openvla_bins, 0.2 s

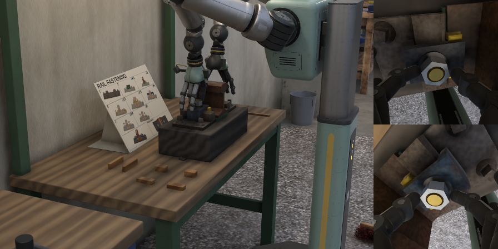R 116 -143 2312, -6 99 14, 87 -1 49, 37, tips 0 -29 145, 23 77 145, 0 26 146, -23 77 145. L 42 -95 2159, 7 89 45, 54 -42 73, 37, tips 0 28 145, 23 -78 145, 0 -27 146, -23 -78 145. Base. Camera 752, 0 -95 -30

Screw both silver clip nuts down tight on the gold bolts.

128 128 128 133 44 116 77 128 128 128 128 131 126 128 128 128 128 132 126 128 128 128 122 52 90 77 128 128 128 128 125 126 128 128 128 128 124 126 128 128 128
